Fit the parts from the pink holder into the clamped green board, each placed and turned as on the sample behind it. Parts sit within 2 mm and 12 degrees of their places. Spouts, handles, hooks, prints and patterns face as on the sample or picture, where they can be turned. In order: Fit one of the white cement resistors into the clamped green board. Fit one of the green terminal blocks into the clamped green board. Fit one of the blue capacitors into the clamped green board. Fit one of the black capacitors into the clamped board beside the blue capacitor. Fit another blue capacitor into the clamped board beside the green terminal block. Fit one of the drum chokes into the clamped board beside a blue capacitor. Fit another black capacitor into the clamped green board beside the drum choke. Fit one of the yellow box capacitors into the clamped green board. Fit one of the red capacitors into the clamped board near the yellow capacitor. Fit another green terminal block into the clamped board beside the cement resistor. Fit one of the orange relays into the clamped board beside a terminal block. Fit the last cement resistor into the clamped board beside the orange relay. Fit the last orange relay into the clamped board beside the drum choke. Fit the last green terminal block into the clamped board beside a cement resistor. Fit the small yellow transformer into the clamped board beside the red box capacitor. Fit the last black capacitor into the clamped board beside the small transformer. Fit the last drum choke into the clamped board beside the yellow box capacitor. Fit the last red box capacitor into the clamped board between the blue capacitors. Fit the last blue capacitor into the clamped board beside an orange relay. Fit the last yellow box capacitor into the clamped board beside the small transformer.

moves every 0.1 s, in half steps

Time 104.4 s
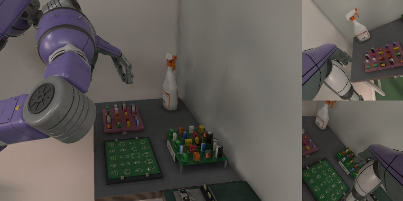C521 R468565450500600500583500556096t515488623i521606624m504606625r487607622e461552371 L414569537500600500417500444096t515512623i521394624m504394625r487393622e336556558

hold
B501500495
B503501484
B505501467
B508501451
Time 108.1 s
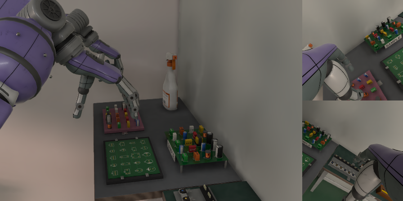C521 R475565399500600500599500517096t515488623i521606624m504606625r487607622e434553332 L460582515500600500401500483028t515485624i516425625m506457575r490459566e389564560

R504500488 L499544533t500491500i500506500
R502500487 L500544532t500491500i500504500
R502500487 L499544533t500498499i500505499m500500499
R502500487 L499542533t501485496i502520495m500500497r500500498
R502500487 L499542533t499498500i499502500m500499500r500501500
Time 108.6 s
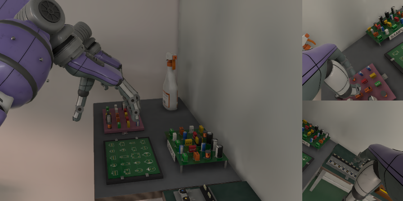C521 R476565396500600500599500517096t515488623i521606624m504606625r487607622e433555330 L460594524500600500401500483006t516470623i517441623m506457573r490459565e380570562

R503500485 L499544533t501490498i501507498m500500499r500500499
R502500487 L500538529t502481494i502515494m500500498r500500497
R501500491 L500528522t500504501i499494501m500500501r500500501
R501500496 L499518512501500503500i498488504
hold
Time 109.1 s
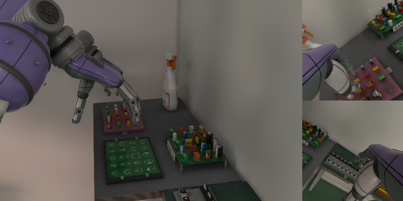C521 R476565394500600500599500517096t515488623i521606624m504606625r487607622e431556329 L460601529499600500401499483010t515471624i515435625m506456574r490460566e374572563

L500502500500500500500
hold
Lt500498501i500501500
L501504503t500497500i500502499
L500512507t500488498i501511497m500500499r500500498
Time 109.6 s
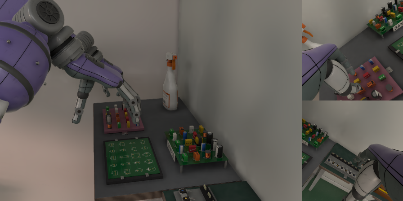C521 R476565394500600500599500517096t515488623i521606624m504606625r487607622e431556329 L460602530499600500401499483011t515471624i515435625m506456574r490460566e374573563

L499522519t500497500i500503500m500501500r499500500
L499532533501498498500t501493498i501506499m500500499r500500499
L499542548t501485495i502514495m500500497r500499498
L498546559499498497500t500503501i500498501m500500501r500500501
L497546561499496497500i499493502
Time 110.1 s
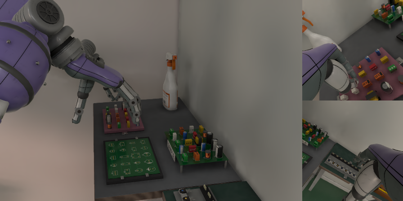C521 R476565394500600500599500517096t515488623i521606624m504606625r487607622e431556329 L460612541500600500402500482000t516463623i516444624m506457573r490460565e367574563

L498544552m500500502
L498536538501498498500
L500526522
L499514509
hold
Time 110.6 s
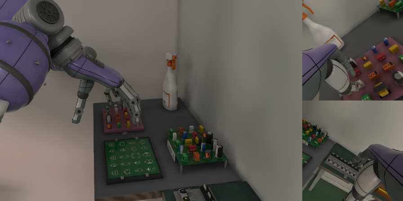C521 R476565394500600500599500517096t515488623i521606624m504606625r487607622e431556329 L459619548501600500402501480007t515469625i516438625m506456574r490460566e362575563

hold
L500502500
L501510503
L499520504
L499524502
L500524500
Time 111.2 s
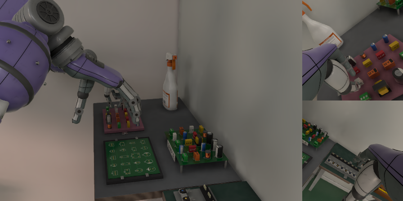C521 R476565394500600500599500517096t515488623i521606624m504606625r487607622e431556329 L459622548501600500402501480007t515469625i516438625m506456574r490460566e362575563

L500520500
L500516500t500496500i500501501
L500508500t500494500i500503501
L500504500i500504500
Lt500494500i501507500
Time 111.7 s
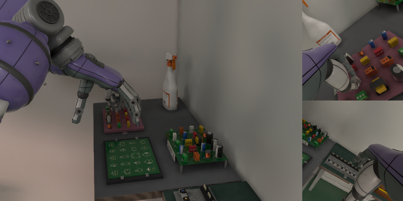C521 R476565394500600500599500517096t515488623i521606624m504606625r487607622e431556329 L459626548501600500402501480001t515465625i516440626m506456574r490460566e362576563

Lt500495500i501506500
Lt500496498i501505498r500500499
Lt501489496i502511495m500500497r500500497
L500500500t502483493i503516493
L500488500t502482493i503516493m500500497r500500497
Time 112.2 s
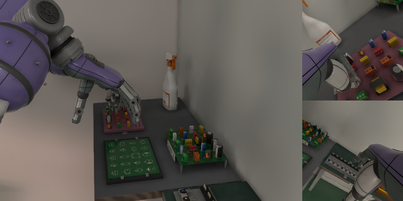C521 R476565394500600500599500517096t515488623i521606624m504606625r487607622e431556329 L459626548501600500402501480000t515463624i517443625m506456572r490460564e362576563

L500472500i502517493m500500497r500500497
L500460500m500500497
L499452497t502484494m500500497r500500497
L501456484m500500497r500499497
L503464468
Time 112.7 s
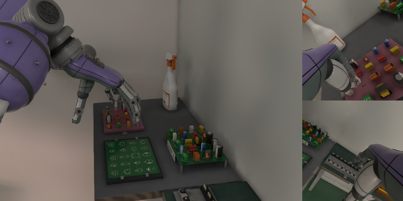C521 R476565394500600500599500517096t515488623i521606624m504606625r487607622e431556329 L459616547502600500402502480000t515462624i516443625m506456568r490460559e362575563

L506476441m500500497r500499497
L508484418
L509492399m500500497r500499498
Re500502500 L507496391e566492499
L508498389
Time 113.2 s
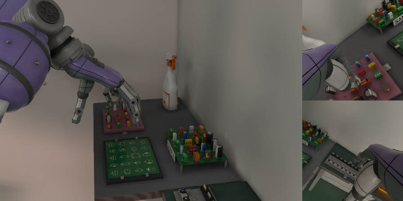C521 R476565394500600500599500517096t515488623i521606624m504606625r487607622e431556329 L461612525501600500402501480000t515462624i516443625m506456564r490458556e374575563

L510498390m500499499r500499499
L507504391
L508502389
L508500389e608486463
L509502392
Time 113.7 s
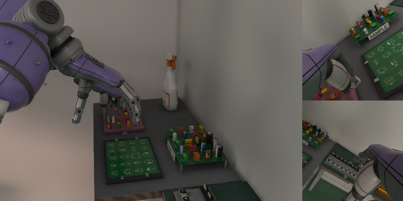C521 R476565394500600500599500517096t515488623i521606624m504606625r487607622e431556329 L464612497501600501402501480000t515462624i516443625m507455563r490457555e401572557

L508504394
L507510398
L506516421e576500443
L504524445e551504458
L502532472e525510478
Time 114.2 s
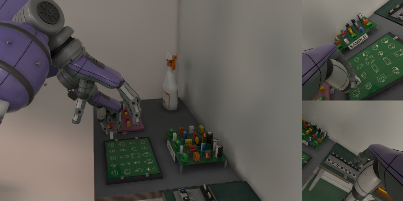C521 R476565394500600500599500517096t515488623i521606624m504606625r487607622e431556329 L465615474501600501402501480000t515462624i516443625m507455563r490457555e423572543

L501538488e509520494
L501536498
L500526500
L499516502
hold
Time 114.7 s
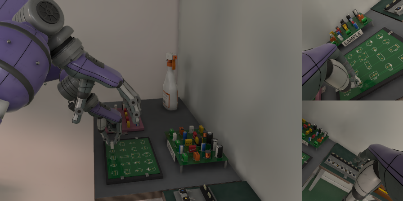C521 R476565394500600500599500517096t515488623i521606624m504606625r487607622e431556329 L465623472501600500402501480000t515462624i516443625m507455563r490457555e425576542

hold
hold
L500502500501504498500
L501506503501506498500
L501510503500506500500
L500510500
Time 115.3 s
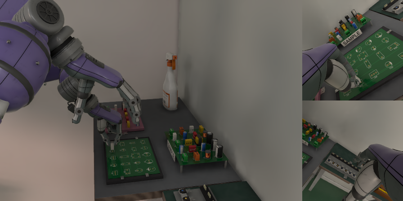C521 R476565394500600500599500517096t515488623i521606624m504606625r487607622e431556329 L465624473502600501401502483000t515462624i516443625m507455563r490457555e423577543

L500510500
L500510500
L500508500
hold
hold
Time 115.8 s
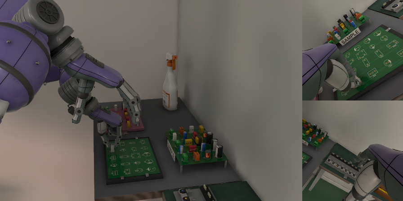C521 R476565394500600500599500517096t515488623i521606624m504606625r487607622e431556329 L465626473502600501401502484000t515462624i516443625m507455563r490457555e423578543

Lt502487496i502513496
L500500500t501496499i501504499
Lt500501500i500499500
Lt500501500
Lt500502500i500498500
Lt500502500
Lt500506500i499495500m500500502r500501502
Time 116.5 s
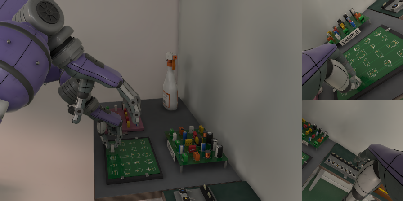C521 R476565394500600500599500517096t515488623i521606624m504606625r487607622e431556329 L465626473502600501401502484003t515465624i516440626m507455563r490457555e423578543

Lm500499504r500501505
Lm500502507r500502508
Lm500501504r500502506
Lm500503505r500501505
Lm500501504
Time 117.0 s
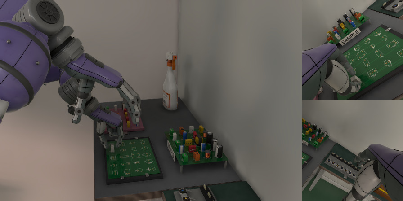C521 R476565394500600500599500517096t515488623i521606624m504606625r487607622e431556329 L465626473502600501401502484009t515470624i515436626m507457569r490460564e423578543

Lr500500502
hold
Lm500499502r500500501
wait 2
L500488500
L499474502t500499500i500501500
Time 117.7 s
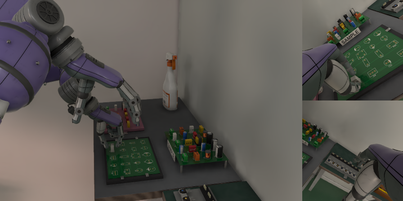C521 R476565394500600500599500517096t515488623i521606624m504606625r487607622e431556329 L465626473502600501401502484009t515471624i515436626m507457574r490460566e423577543

L500464507
L500464517
L499470540
L496478565500498500500e438486547
L494488586e416494559
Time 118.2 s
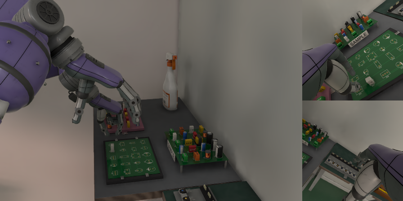C521 R476565394500600500599500517096t515488623i521606624m504606625r487607622e431556329 L465618481502600501401502483008t515470624i515436626m507457574r490460566e416573549

L493492602e396496559
L491498605499498502500
L488498609
L484502608
L480500603500498500500
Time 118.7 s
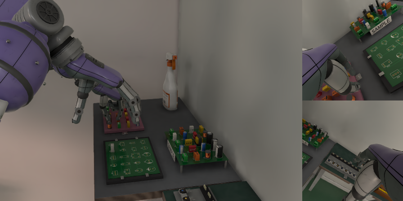C521 R476565394500600500599500517096t515488623i521606624m504606625r487607622e431555328 L462617508501600500402501482008t515470624i515436626m507457574r490460566e388574561

L476500605
L472500607
L470502603500498500500
L467504601
L469508591e427504493
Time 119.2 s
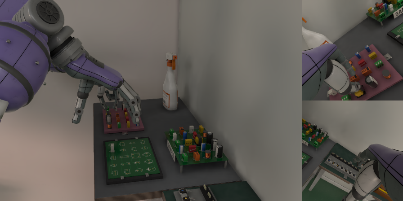C521 R476565394500600500599500517096t515488623i521606624m504606625r487607622e431555328 L456617533501600500402501481008t515470624i515436626m507457574r490460566e362574563

L475512575e444506493
L483512549502498501500e466506496
L490510525e482502498
L496506509
L501502503500500500500
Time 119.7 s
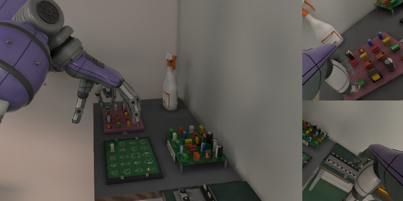C521 R476565394500600500599500517096t515488623i521606624m504606625r487607622e431556329 L450619547501600500402501480008t515470624i515436626m507457574r490460566e353575561

hold
hold
L498514499
L498526499
L500532500
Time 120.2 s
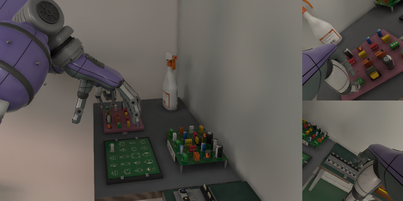C521 R476565394500600500599500517096t515488623i521606624m504606625r487607622e431556329 L450622547501600500402501480008t515470624i515436626m507457574r490460566e353575561

L500530500
L500524500
L500516500t500497500i500504500
L500510500t500495500i501506500
L500506500t500495500i501506500
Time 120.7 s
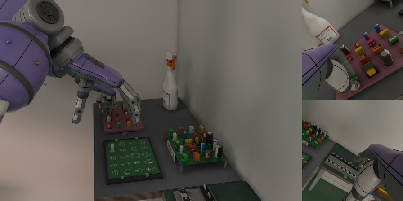C521 R476565394500600500599500517096t515488623i521606624m504606625r487607622e431556329 L450628547501600500402501480003t515466624i516441626m507457574r490460566e353575561

Lt500495500i501507500
Lt500498499i500504499
Lt501491497i502510496m500500498r500500498
Lt502485494i503516493m500500497r500500497
L500498500t502483494i503517493m500500497
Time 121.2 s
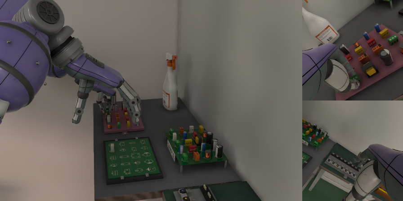C521 R476565394500600500599500517096t515488623i521606624m504606625r487607622e431556329 L451628547501600500402501480000t515464624i516443626m507457572r490460564e353575561

L500488500i503517493m500500497r500500497
L500474500m500500497r500500497
L500460500m500500497
L499452497m500500497r500499497
L504456488
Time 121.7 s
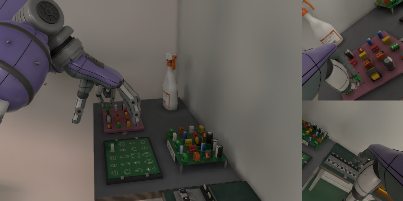C521 R476565394500600500599500517096t515488623i521606624m504606625r487607622e431556329 L451619546501600500402501480000t515464624i518443626m507457567r490459559e353575561

L507464473m500500497r500499497
L510474446
L516484421t503483494m500500497r500499498
L520490404
L522496398
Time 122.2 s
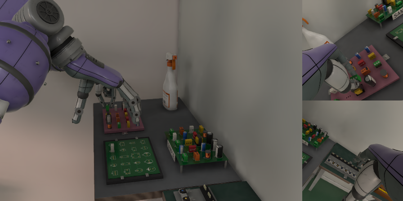C521 R476565394500600500599500517096t515488623i521606624m504606625r487607622e431556329 L454614528501600500402501480000t515464624i518443626m507456564r490458556e363575563

L522500394t504484494m500499499r500499499
L521500393e605492495
L521500395e610486486
L522498394
L519502394
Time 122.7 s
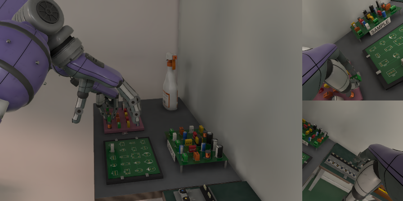C521 R476565394500600500599500517096t515488623i521606624m504606625r487607622e431556329 L460614500501600500402501480000t516464624i518443626m507456563r490457556e391573560

L519502394
L521500395e617492442
L521498395e613486427
L522498394e606486420
L521500393e597490412
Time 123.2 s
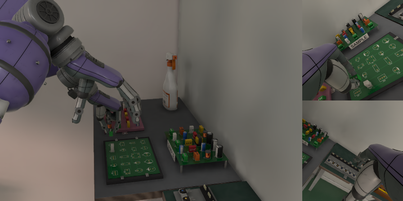C521 R476565394500600500599500517096t515488623i521606624m504606625r487607622e431556329 L466614473501600500402501480000t516464624i518443626m507456563r490457556e422571544

L521502395e586496406
L520502397e575498406
L520506397t505484494m500499500e565500402
L518510403e553502405
L514518427e535506432
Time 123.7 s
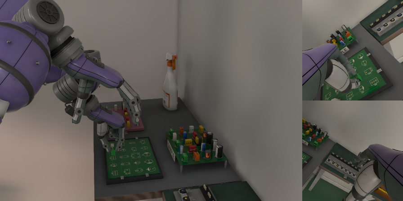C521 R476565394500600500599500517096t515488623i521606624m504606625r487607622e431556329 L471616446501600501402501480000t518464624i518443626m507455563r490457556e441570519

L509524452
L504532476
L501538491
L500534500
L500526500
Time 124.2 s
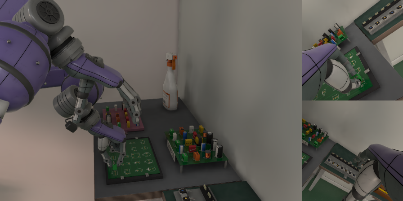C521 R476565394500600500599500517096t515488623i521606624m504606625r487607622e431556329 L472624442501600500402501480000t518464624i518443626m507455563r490457556e444575513

L500514500t501484494
hold
hold
L501504503501500498500
L499508504504502498500
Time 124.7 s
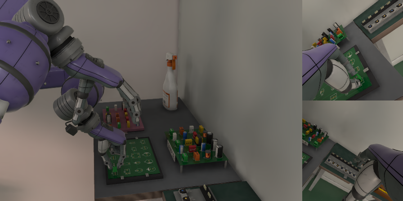C521 R476565394500600500599500517096t515488623i521606624m504606625r487607622e431556329 L472626442502600501402502480000t517464624i518443626m507455563r490457556e444576513

L499510504
L499510502
L500510500
L500510500
L500508500
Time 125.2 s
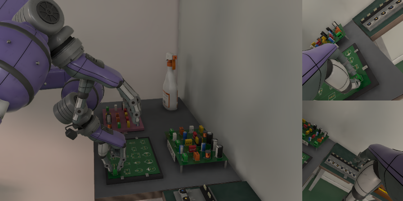C521 R476565394500600500599500517096t515488623i521606624m504606625r487607622e431556329 L472628443502600502402502481000t517464624i518443626m507455563r490457556e444577513

hold
L500502500
hold
Lt502488496i501513495
Lt501496499i500504499
L500500500t500501500i500499500
Lt500501500i500499500
Lt500502500i500498500
Lt500502500i500498500
Lt500505500i500494500m500501502r500501502
Lt499505500i498495499m500501505r500501505
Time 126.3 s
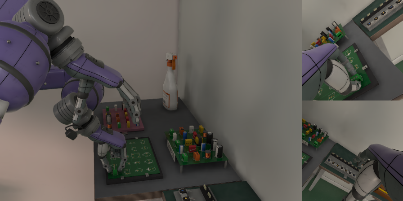C521 R476565394500600500599500517096t515488623i521606624m504606625r487607622e431556329 L472628443502600502402502481008t517469624i518437626m507455564r490457557e444577513

Lt498503500m500500506r500501505
L500498500i498498500m500500506r500501505
L500486500m499500505r500501505
L500472500t499499500i499501500m499501505r500502505e500478500
L501462503501498498500t500496499i500503499r500501503e500470500
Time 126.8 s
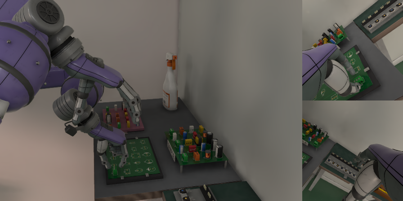C521 R476565394500600500599500517096t515488623i521606624m504606625r487607622e431556329 L472624443502600502402503481010t515471624i516435625m506456573r490460565e444575513

L500456510500496500500t500499500i500502500
L503462531500492500500t500496499i500505499
L507472556500486500500t501491498i501510497m500500497r500500497e480480542
L509486582500480500500t499501501i499499500m500500501r500500501e469468559
L513492601500474500500t499504501m500500501r500500501e460470569
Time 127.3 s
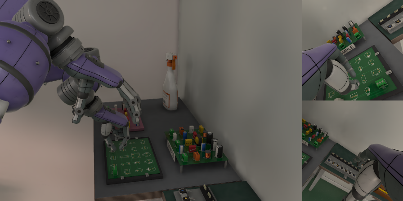C521 R476565394500600500599500517096t515488623i521606624m504606625r487607622e431556329 L473617456502600502405503469003t515466623i516440624m506457573r490460565e440569521

L513496611500470500500e453486575
L513498616500470500500
L513500616500470500500
L514500614500470500500
L514500614500472500500e443504558
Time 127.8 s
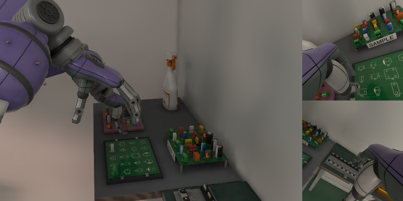C521 R476565394500600500599500517096t515488623i521606624m504606625r487607622e431556329 L476617486502600502417503445008t515470624i515437625m506456574r490460566e426568540

L513500611500472500500e444498549
L512500613500470500500
L513500611500470500500
L512502610500472500500
L513502611500472500500
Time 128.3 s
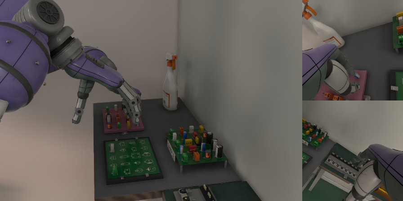C521 R476565394500600500599500517096t515488623i521606624m504606625r487607622e431555328 L480617516501600501434502425008t515470624i515437625m506456574r490460566e412570551

L511508600500474500500e466504521
L510514584501478498500e476500513
L507512553501486498500e484504509
L504508529
L500506510502498501500
